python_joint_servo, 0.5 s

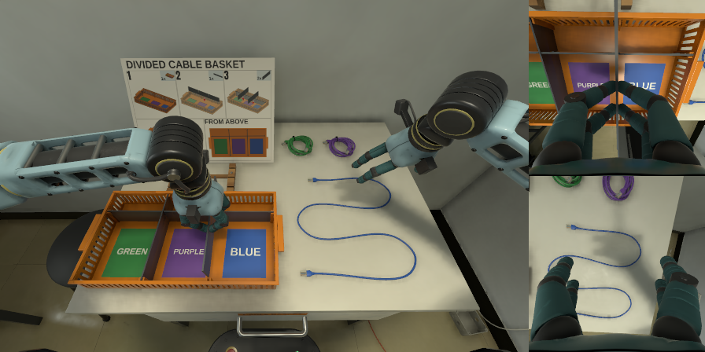R joints 52 66 -44 124 67 -96 128, 466 -278 927, 33 -4 -94, 16 -98 9, 112, tips 19 -66 131, 19 66 131, -19 66 131, -19 -66 131. L joints 80 46 -83 130 -99 94 -7, 357 114 882, 6 0 -100, 0 -100 0, 0, tips 19 6 130, 19 -6 130, -19 -5 130, -19 7 130. Torso joints 628. Base. Head 0 52. Camera 129 -1 1321, 62 0 -79, 0 -100 0
right.servo_j([0.903, 1.150, -0.763, 2.160, 1.170, -1.670, 2.227])
right.gripper.move(0.112)
right.move_thumb(0.019, -0.066, 0.131)
right.move_index(0.019, 0.066, 0.131)
right.move_middle(-0.019, 0.066, 0.131)
right.move_ring(-0.019, -0.066, 0.131)
left.servo_j([1.400, 0.800, -1.453, 2.266, -1.726, 1.634, -0.123])
left.gripper.move(0.000)
left.move_thumb(0.019, 0.006, 0.130)
left.move_index(0.019, -0.006, 0.130)
left.move_middle(-0.019, -0.005, 0.130)
left.move_ring(-0.019, 0.007, 0.130)
torso.move(0.628)
base.move(0.000, 0.000, 0.000)
head.move(-0.001, 0.902)

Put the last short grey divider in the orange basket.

left.servo_j([1.389, 0.799, -1.470, 2.261, -1.747, 1.628, -0.137])
left.move_thumb(0.019, -0.018, 0.115)
left.move_index(0.019, 0.028, 0.104)
left.move_middle(-0.019, 0.028, 0.104)
left.move_ring(-0.019, -0.025, 0.106)
head.move(-0.002, 0.903)
